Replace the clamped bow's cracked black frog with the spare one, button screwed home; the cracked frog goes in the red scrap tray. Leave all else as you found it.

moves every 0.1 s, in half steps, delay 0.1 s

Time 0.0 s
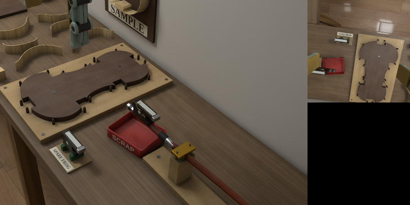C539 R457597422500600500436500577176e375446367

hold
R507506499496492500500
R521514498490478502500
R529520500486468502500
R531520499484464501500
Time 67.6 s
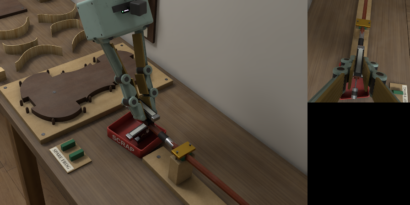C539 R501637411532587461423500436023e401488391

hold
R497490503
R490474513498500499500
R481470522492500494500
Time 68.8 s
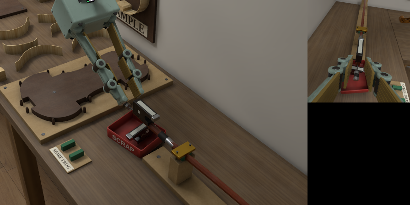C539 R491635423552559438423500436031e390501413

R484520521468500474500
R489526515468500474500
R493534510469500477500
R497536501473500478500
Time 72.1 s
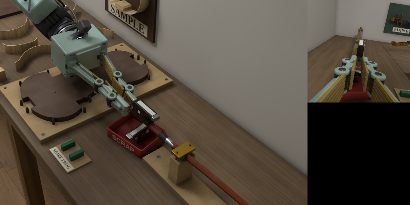C539 R492645423563517424423501436013e390539430

R505500494547514442500
R503500493551514438500
R503500493552514436500
R503500493552516436500
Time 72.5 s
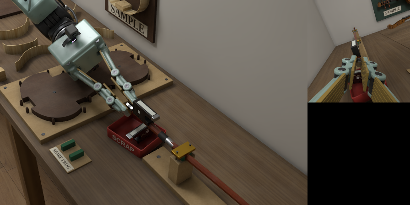C539 R492645423563517425429552452013e390539430

R503502493551516438500
R503502493553516438500
R503502495553516438500
R503502495553516438500
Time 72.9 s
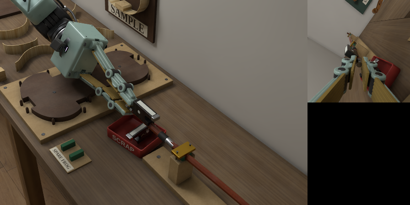C539 R492645423564517425460591487014e390539430

R503502495554516437500
R503502495554516437500
R504502495553516438500
R504502495542514453500
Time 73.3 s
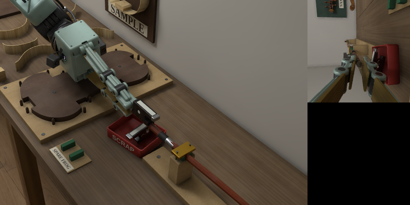C539 R492645423564516425507596526014e390539430

R504502495523506478500
R504502495509502495500
hold
hold
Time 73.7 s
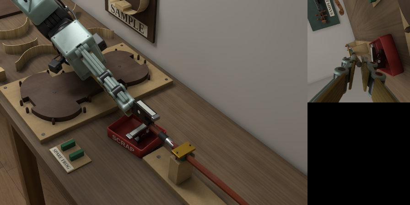C539 R492645423563517424523589539014e390539430

R500500500500500500500
hold
hold
hold
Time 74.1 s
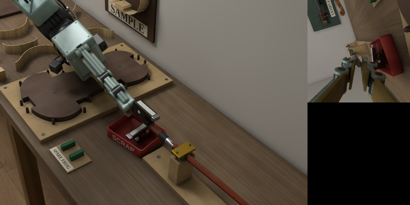C539 R492645423562516423524589538014e390541430

R500500500500500500500
hold
hold
hold
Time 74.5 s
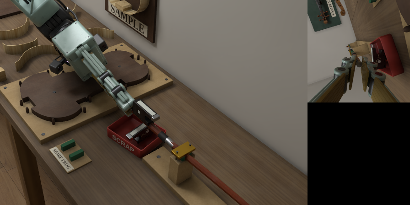C539 R492645423562515423525589537014e390541430

R501500498484492530510
R502502496462486558500
R503502497452484566500
R503502499448486564500
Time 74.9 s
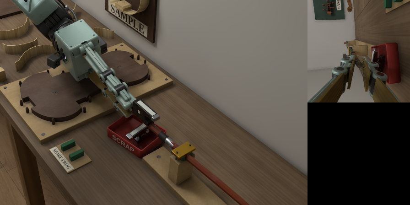C539 R492645422563517424498598520024e390539430

R500498500449486562500
R499500502451486563500
R500500500449486562500
R500500500448486564500
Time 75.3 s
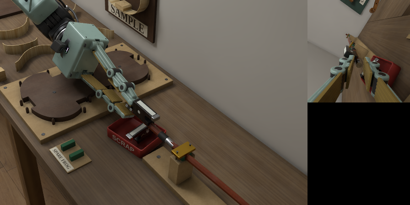C539 R492645422563518424453586481024e390539429

R500502500449486562500
R500498500449486562500
R499500502449486562500
R498500499450486561500
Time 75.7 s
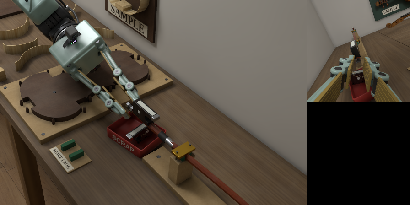C539 R492645422563517424425542448024e391539429

R500500500451484563500
R500500500449486562500
R499498502450486561500
R499502502449486562500
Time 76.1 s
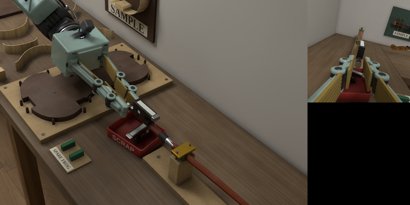C539 R492645422563517424426483435024e390539429

R500498500449486562500
R500502500449486562500
R500502500449486562500
R500500500449486562500
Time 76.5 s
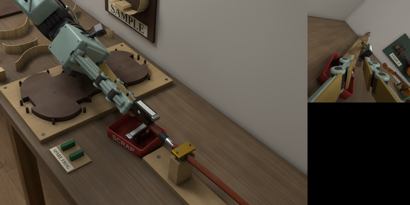C539 R492645423563517424454430446024e390539430

R500500500451486563500
R499500502451486563500
R499498502449486562500
R500500500449486562500
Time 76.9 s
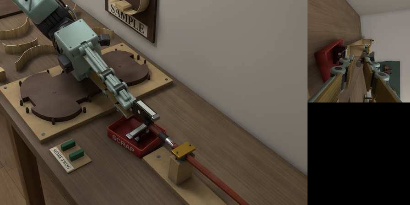C539 R492645423563518424499403476024e390539430

R500500500449484562500
R500500500453486558500
R499500502472492536500
R500500500490498513500
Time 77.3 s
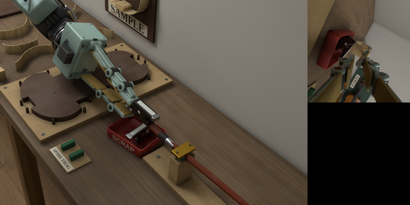C539 R492645423563517424541410513024e390539430

hold
hold
hold
hold
R500500500522506473488
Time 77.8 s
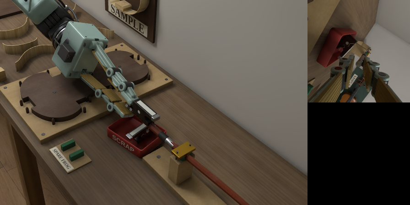C539 R492645423563517424543411515024e390539430

R500500500542512447500
R500500500551514438500
R500502500551514438500
R500502500551514438500
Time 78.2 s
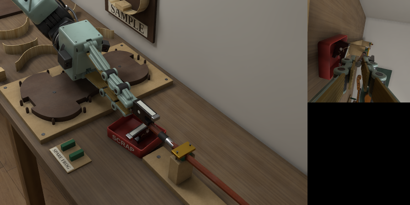C539 R492645423563517424507402484015e390539430

R500502500553514438500
R500502500553514438497
R500502500553512438500
R500502500553512438500
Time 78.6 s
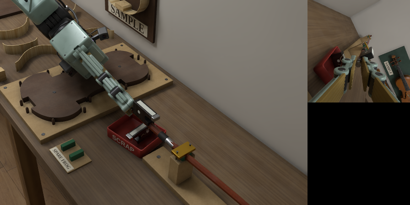C539 R492645423563517424461422451014e390540430

R500502500553514438500
R500502500552514440500
R501502498550514439500
R501502498551514438500
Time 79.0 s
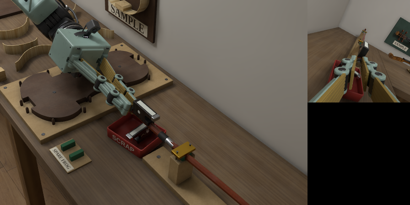C539 R492645423563517424429472435013e390539430

R500502500551514438500
R500500500551514438500
R501500498551514438500
R501500498550514439500
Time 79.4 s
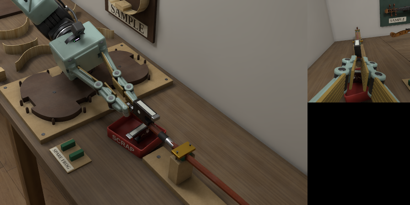C539 R492645423563517424424532444013e390539430

R501500498553514438500
R500500500553516438500
R498502499553516438500
R500502500551516438500
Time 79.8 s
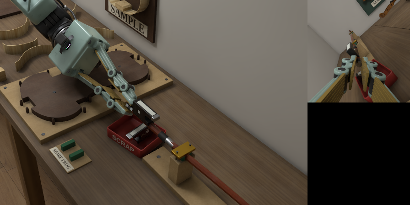C539 R492645423564517425446580473014e390538430

R499502497551516438500
R500502500552516440500
R498502499554516441500
R500502500553516438500
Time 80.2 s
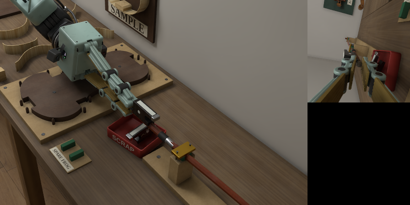C539 R492645423564516425489599512014e390539430

R500502500548514443500
R497502503531508466500
R493502506
R494502508
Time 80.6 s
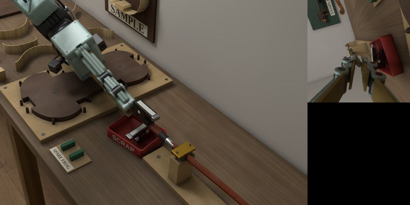C539 R492645423563516424523589539014e390540430

R495502506501500503500
hold
hold
R500500500500500500500
hold
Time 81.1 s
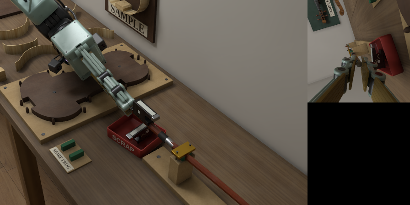C539 R492645423563516424524589539014e390540430

hold
hold
R500500500500500500500
hold
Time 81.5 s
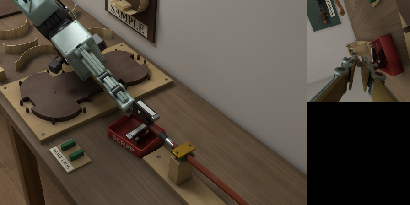C539 R492645423563516424524589538014e390540430

hold
hold
R499500502485494528510
R498500504466488550500
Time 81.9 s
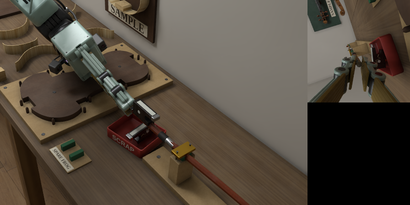C539 R492645423563515423525589538014e390541430

R498502504458486558500
R498502504454486560500
R498500499452486561500
R500500500449486562500
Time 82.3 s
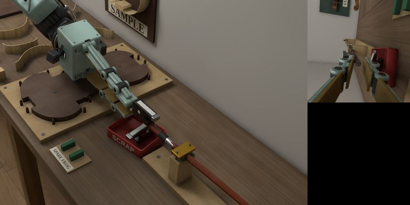C539 R491645423563517424484598509024e390539430

R500500500449486562500
R500500500449486562500
R501500498449486562500
R501500498449486562500
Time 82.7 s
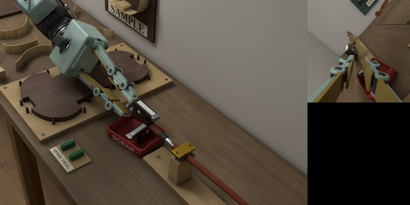C539 R491645423563517424443576470024e390539430

R500500500449486562500
R500500500449486562500
R500500500449486562500
R501500498452486561500
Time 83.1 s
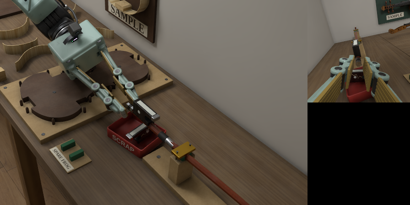C539 R491645423563517424423526442024e390539430

R500500500452486561500
R500500500449486562500
R500500500449484562500
R500500500449484562500
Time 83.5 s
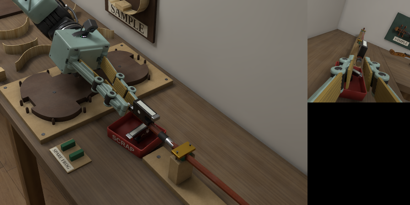C539 R491645423563517424431467436024e390539430

R500500500449486562500
R502502501449486562500
R503500499449486562500
R501498498449486562500
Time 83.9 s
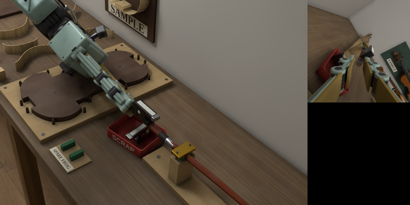C539 R491645423563517424465419453024e390539430

R500500500449486562500
R500500500449486562500
R500500500449486562500
R500500500451486563500
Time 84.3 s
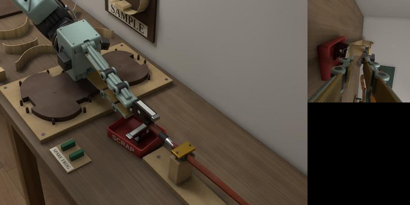C539 R492645423563517424512401487024e390539430

R500500500464490545500
R500500500484496521500
hold
hold
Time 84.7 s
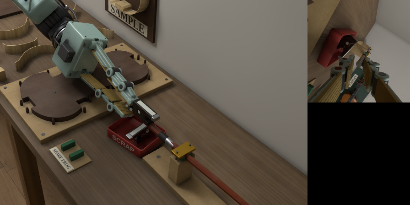C539 R492645423563517424543411515024e390539430

R501500498504500495488
R501500498522506473500
R500500500541512449500
R499502502550514439500
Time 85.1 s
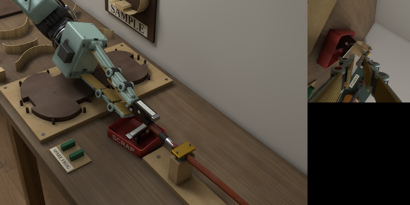C539 R492645423563518424536407508022e390539430

R500502500551514438500
R500502500552514436500
R500502500551514438496
R500502500553514438500
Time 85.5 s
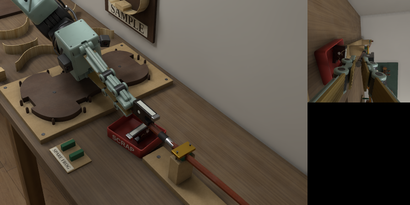C539 R492645423563517424489405470015e390539430

R500502500553512438500
R500502500553512438500
R500502500552514440500
R500502500553514438500
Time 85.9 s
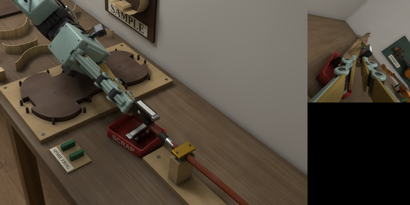C539 R492645423563516424446438442013e390540430

R500502500551512438500
R500502500551512438500
R500502500551514438500
R500500500553514438500
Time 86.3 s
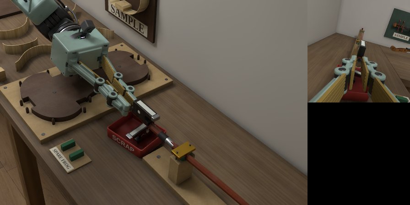C539 R492645423563517424424494435013e390539430

R501500498552514440500
R499500497550514439500
R498502499551516438500
R498502499551516438500
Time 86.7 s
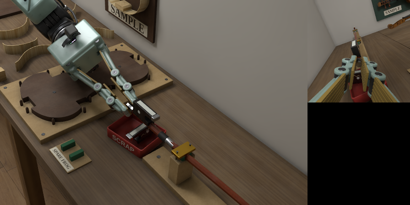C539 R492645423564517425429552452013e390538430

R498502499552516440500
R498502499553516438500
R499502497553518438500
R498502499553518438500
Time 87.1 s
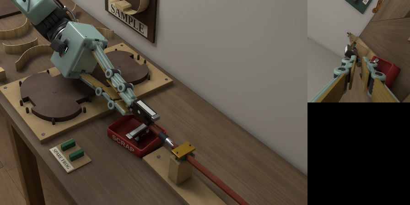C539 R492645423564517425461591487014e390539430

R498502499552516440500
R498502499552514440500
R501502498550514444500
R501502498533510467500
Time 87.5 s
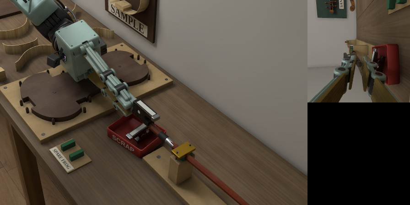C539 R492645423563516424507596526014e390540430

hold
R500502500503498499500
hold
R500502500501500503500
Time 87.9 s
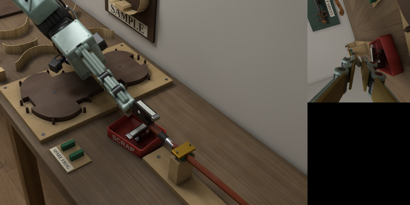C539 R492645423563516424524589539014e390540430

hold
hold
R500500500500500500500
hold
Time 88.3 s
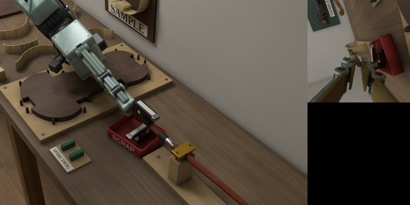C539 R492645423563516424524589539014e390540430

hold
hold
R500500500482492529510
R500502500462488553500
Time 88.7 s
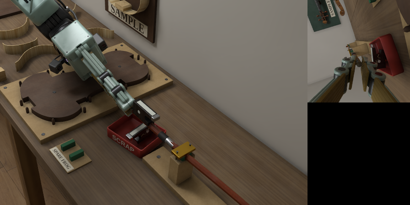C539 R492645423562516423524589538014e390541430

R500502500454486560500
R499502502454486562500
R498498499451486563500
R500500500451486563500
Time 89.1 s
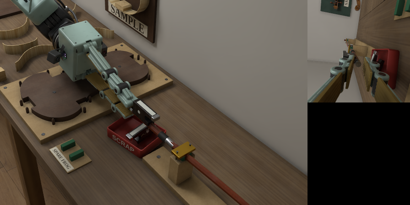C539 R492645423563517424482598507024e390539430

R500502500449486562500
R499500502449486562500
R499500502449486562500
R500498500449486562500
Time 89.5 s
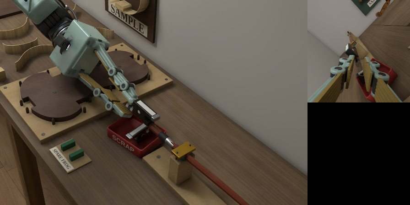C539 R492645423563517424441575469024e390539430

R500500500449486562500
R500502500449486562500
R500500500451484563500
R500500500451484563500
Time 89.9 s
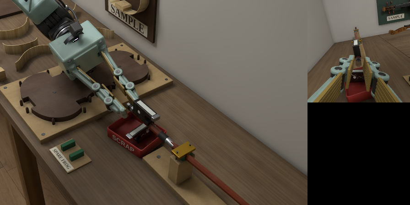C539 R491645423562517424422524442024e390540430

R500498500449486562500
R502502501449486562500
R500500500450486561500
R500500500450486561500
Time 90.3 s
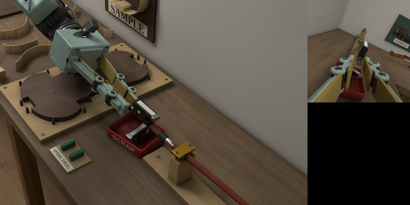C539 R492645423563518424433463436024e390539430

R500500500449486562500
R500500500449486562500
R500500500449486562500
R500500500449486562500
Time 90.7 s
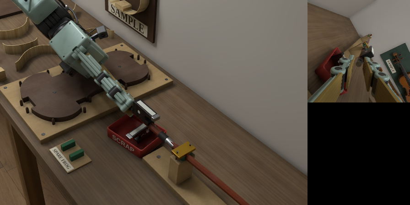C539 R492645423563517424467417454024e390539430

R500500500449486562500
R500500500451486563500
R500500500451486563500
R500498500450486561500
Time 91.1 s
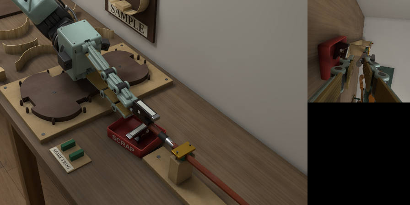C539 R492645423563517424514402489024e390539430

R500500500466490540500
R500502500488496516500
hold
R500500500500500500500
